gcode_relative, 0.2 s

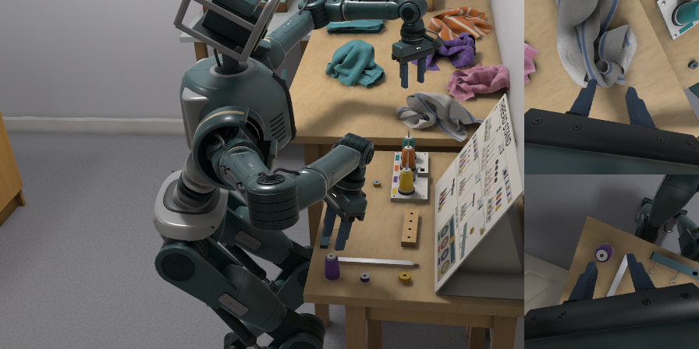R 254 -281 89, -25 -12 -96, -47 88 1, 46. L 479 359 159, 1 1 -100, -84 -54 -1, 46. Base. Camera 290 -1539 1021, -12 85 -52, 99 8 -9

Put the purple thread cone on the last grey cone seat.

T1 G91 G1 X-5.8 Y-10.8 Z-6.5 A-0.1 B0.2 C-3.2 S46.4
